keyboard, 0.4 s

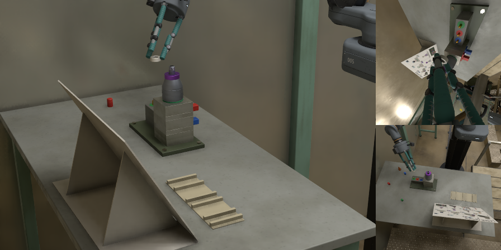R -104 480 1751, -28 67 -68, 25 74 63, 34. Camera 719, -1 38 93, 100 2 0

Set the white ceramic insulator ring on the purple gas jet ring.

> d35 r37 s74 q10 x34
